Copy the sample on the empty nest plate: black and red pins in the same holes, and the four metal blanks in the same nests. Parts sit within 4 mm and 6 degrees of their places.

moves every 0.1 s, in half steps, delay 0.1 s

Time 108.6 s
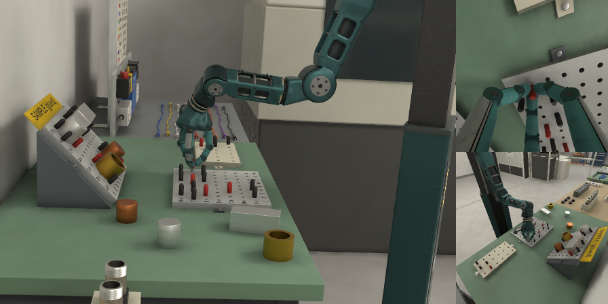C514 R483612673500600500572500431005t500489651i510506651m491505651e562553667

R500510500
R500508500
R500508500
R500506500
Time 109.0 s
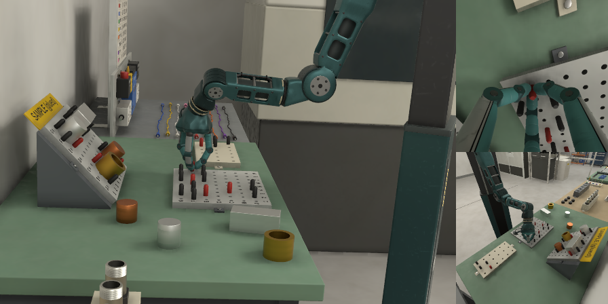C514 R483614673500600500572500431005t500489651i510506651m491505651e562553667

hold
hold
Rt500512493i485491490m515491490
R500500500t500501500i499500500m501500500
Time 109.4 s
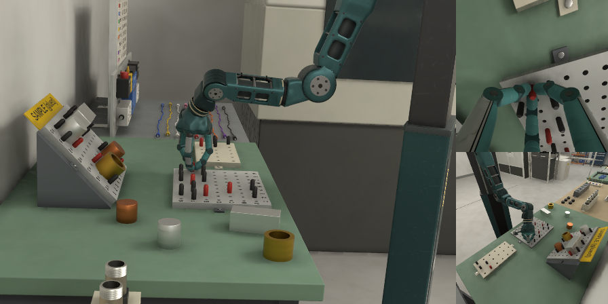C514 R483615673500600500572500431005t500489651i510506651m491505651e562553667

R500498500t500499500i501500500m499500500
R500498500t500499500i501501500m499501500
R500494500t500498499i501501499m499501499
R500484502t500498499i502501499m498501499
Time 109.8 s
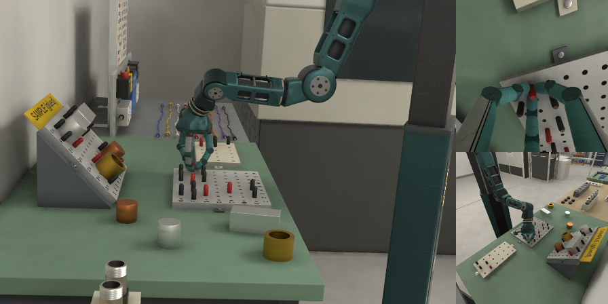C514 R483614673500600500572500431010t500487652i512507652m489507652e562553667

R503462506t500494500i505503500m495503500
R504446516500502500500t500495501i504503501m495503501
R510456549500504500500t500496501
R517476585500506498500m498501501
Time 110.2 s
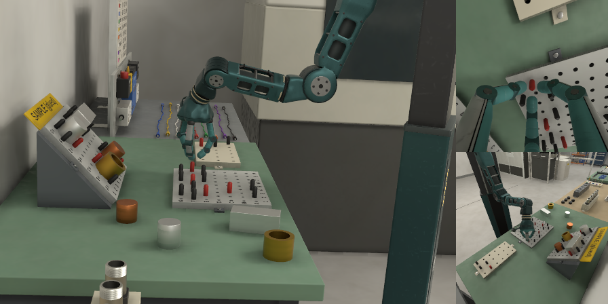C514 R484605676499600500572501430020t500481652i516509651m484509652e562553668

R519490602500508498500i501501501
R520496604500508500500
R520500604500508500500
R522500604502508500500t500499500
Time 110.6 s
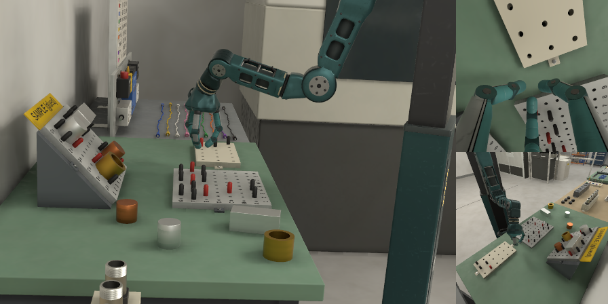C514 R488603698500600499568500426023t500480652i517510652m483510652e565554673

R519500602502508500500
R520500604502508500500
R520500604502508500500
R522500604500508500500
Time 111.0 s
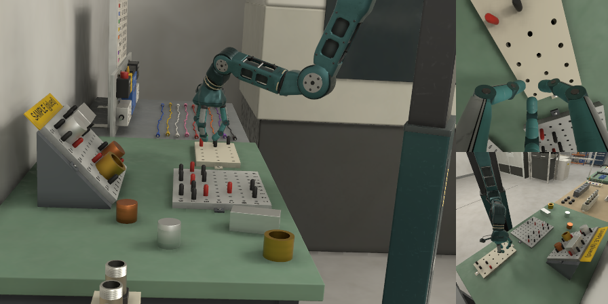C514 R493603721500600500563500422024t500479652i518510652m483510652e564553680

R522500604500506502500
R521504600502506502500
R516524579502506500500
R509544555502504500500
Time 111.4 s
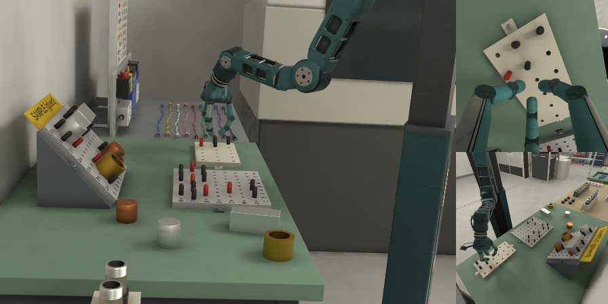C514 R497605744500600500559500419024t500479652i518510652m483510652e561550689

R506548528
R501538506
R500520498
R500506498
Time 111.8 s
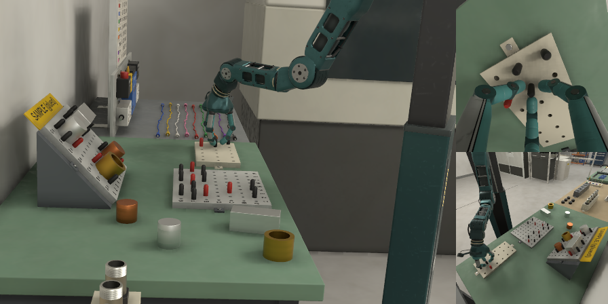C514 R498614749500600500558500419024t500479652i518510652m483510652e560549693

hold
hold
Rt500502500i498499500m502499500
Rt500504500i496498500m504498500
Rt500504500i496497500
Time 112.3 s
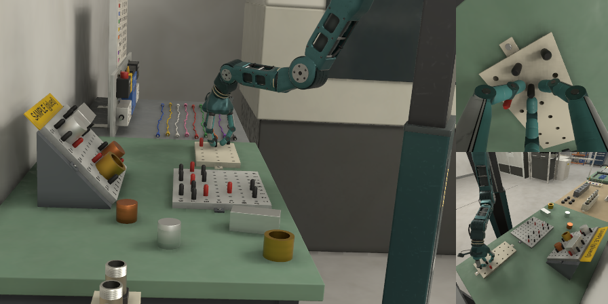C514 R498614749500600500558501419023t500480652i517510653m483510652e560549693

Rt500504500i495497500m504498500
Rt500504500i495497500m504498500
Rt500504500i495497500m504498500
Rt500504500i497498500m503498500
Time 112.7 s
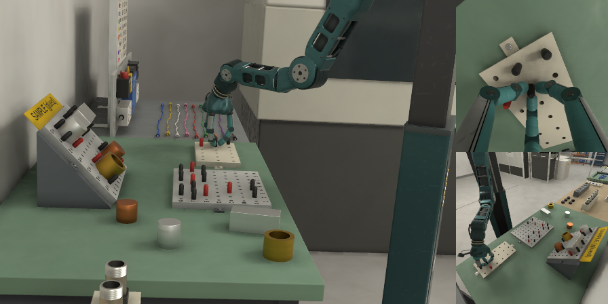C514 R498614749500600501558501419012t500485652i512507653m488507653e560549693

Rt500504498i493496496m506496497
Rt500514492i481489486m518489487
Rt500520487i473484478m526485479
R500498500t500516490i479488484m521488485
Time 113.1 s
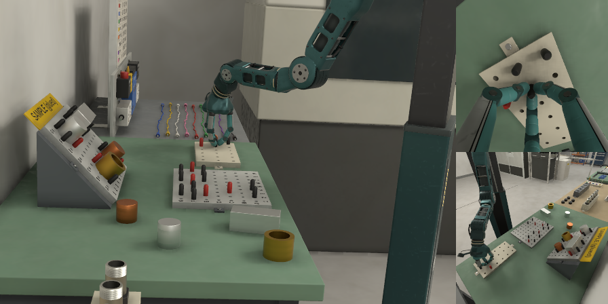C514 R498614749500600500558501419007t500487652i509505652m490506652e560549693

R500488500t500513493i483490489m516491490
R500474500t500514492i481489487m518490488
R500456498t500516491i480488486m519489487
R501442490
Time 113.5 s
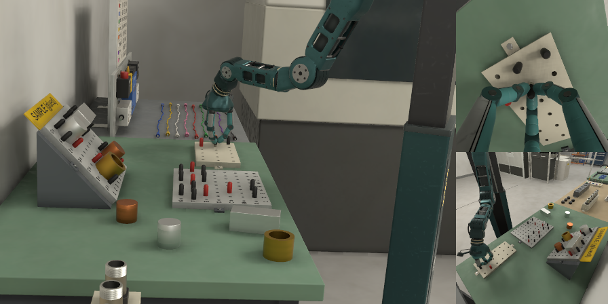C514 R498611749500600501558501419006t500487651i509505652m491505651e560549693

R507446459t500517490i478487484m521488485
R513462426t500520488i476486481m523486482
R516480405t500522487i473484479m526485480
R519494399t500523486i472483477m527484478
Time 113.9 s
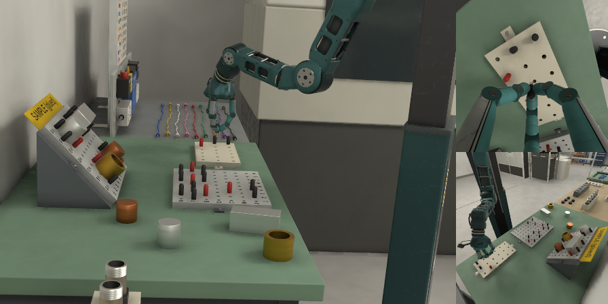C514 R499600740499600501558501419005t500487651i509505652m491505651e564552688

R519500397m527484478
R517502397
R515502399
R517500399
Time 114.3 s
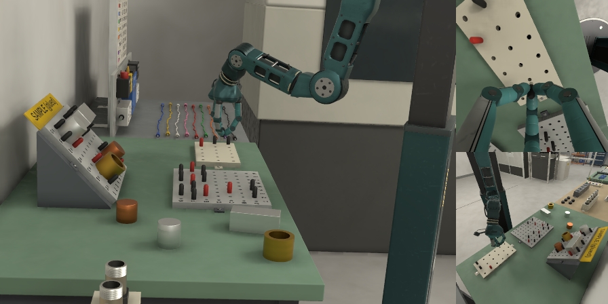C514 R504599718499600501558501419005t500488651i509505652m491505651e573556677

R517500399
R517502399
R517502397
R517500397498502498500
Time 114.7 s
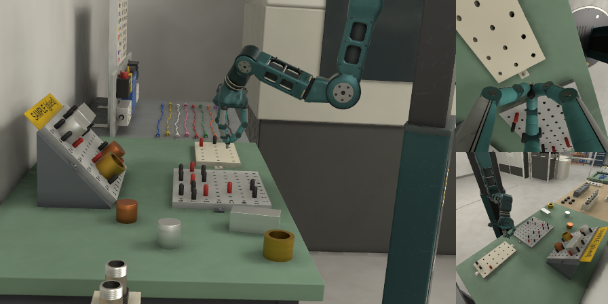C514 R507599695499600501558501419005t500488651i509505652m491505651e582557671

R517500399
R517502399
R515502397
R515504401
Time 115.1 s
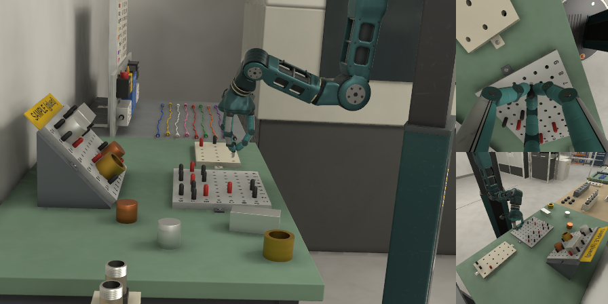C514 R511600673500600501557501418005t500488651i509505652m491505651e585557669

R513520416
R510538436i473483478m526484479
R504542465i473483478m526484479
R501536490i473483478m526484479
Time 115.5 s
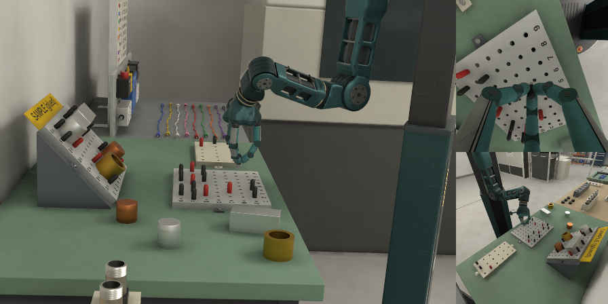C514 R515604654500600501557501418005t500488651i509505652m491505651e584557667

R500522500t500521488i475484481m523485482
Rt500516491i481487486m518488487
Ri481487486m518488487
Ri481487486m518488487
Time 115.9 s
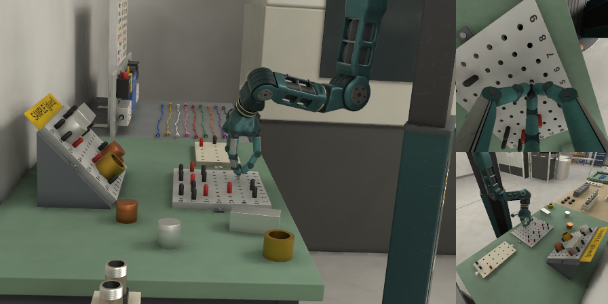C514 R515609653500600500557500418005t500487651i509505652m491505651e584557667

Ri481487486m518488487
R500504500i480487486m518488487
R500508500i480486486m518488487
R502510500i481486486m518488487
R502510500i480486486m518488487
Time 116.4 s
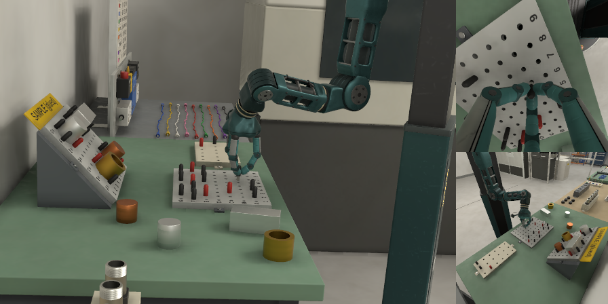C514 R515610653500600500557500418006t500487651i509505652m491505651e584557667

R500510500i481486485m518488487
R500510500i481486486m518488488
R500510500i481486486m518488488
R500510500i481486486m518488487
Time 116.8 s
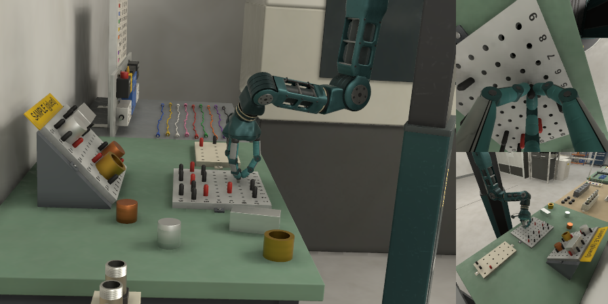C514 R515612653500600500557500418006t500487651i509505652m491505651e584557667

R500508500i481486486m518488487
R500508500i481486486m518488487
Ri481486486m518488487
Ri481486486m518488487
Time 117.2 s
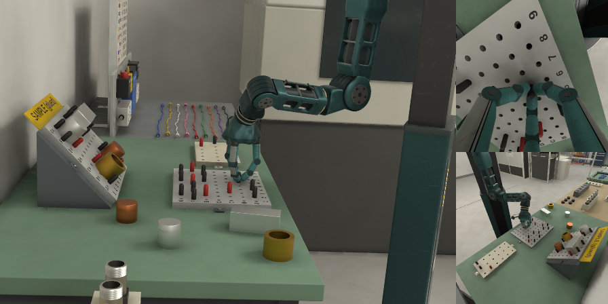C514 R515614653500600500557500418006t500487651i509505652m491505651e584557667

Ri481486486m518488487
Ri481486486m518488487
Rt500512494i486489490m514490491
R500500500t500504498i495496497m505497497
R500498500t500499500i501500500m499500500
Rt500499500
R500498500t500499500i501501500m499501500
R500492500t500498500i502501500m498501500
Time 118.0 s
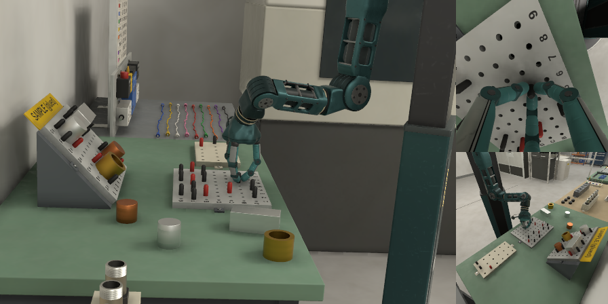C514 R515614653500600500557500418010t500485652i511506652m489506652e584557667

R500484500t500495500i506503500m494503500
R499464504t500494500i506503500
R494448515t500497500
R486456548m498501500
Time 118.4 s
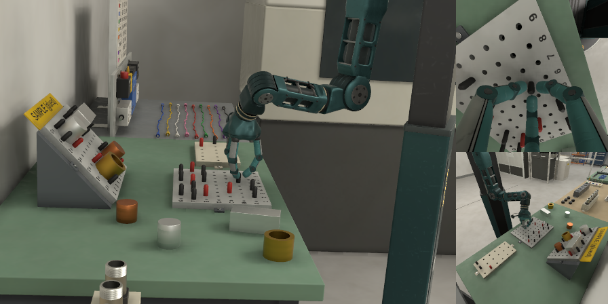C514 R515610653500600500557500418020t500481652i515509652m485509652e584557667

R476476582500500500500
R472490598m499501500
R471496601
R469500601
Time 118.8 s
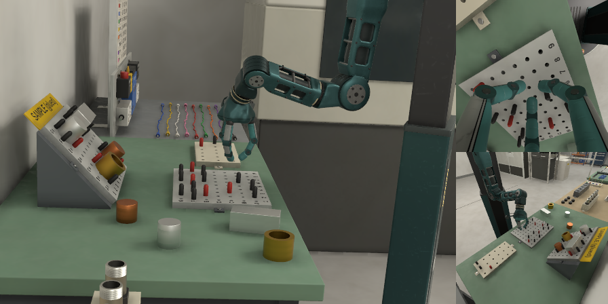C514 R510603668500600500557500418023t500480652i517510652m483510652e584557669

R471500601
R471500603
R469500603
R469500603
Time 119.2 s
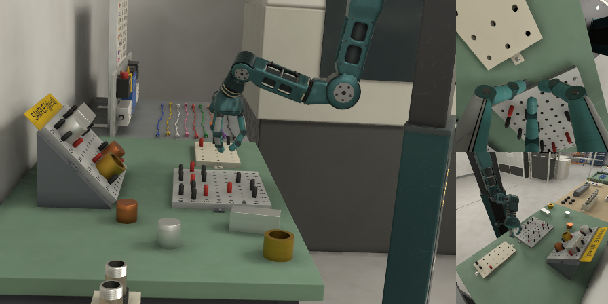C514 R504603691500600499557499418024t500480652i517510652m482510652e579557671

R471500601
R471500601
R469500601
R469500601
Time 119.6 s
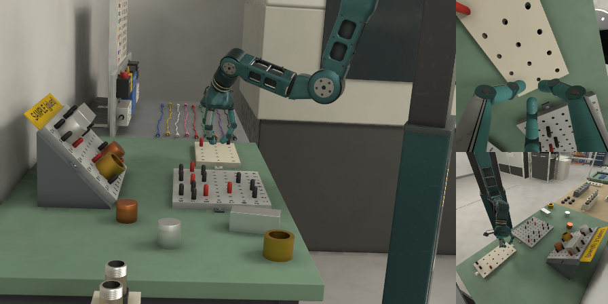C514 R497603713500600499557499418024t500480652i517510652m482510652e569555677

R471500601
R471500601
R472504596
R477524576
